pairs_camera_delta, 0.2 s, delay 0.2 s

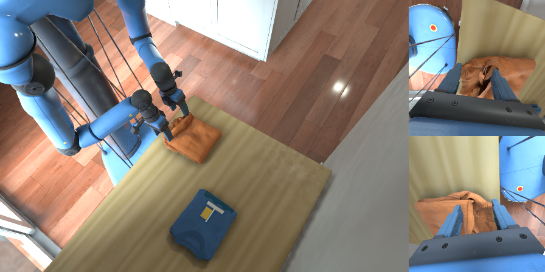R -173 -5 1233, 24 57 79, -80 -35 50, 62. L -107 -114 1263, 25 56 79, 80 34 -50, 62. Base. Camera 1135, -5 -46 -89

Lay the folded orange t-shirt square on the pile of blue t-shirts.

R: position x=+0 y=+0 z=+0 | L: position x=+1 y=-6 z=-12 rotation rx=-0.3 ry=-0.1 rz=+0.0 | base forward=+0 left=+0 turn_left=+0.0
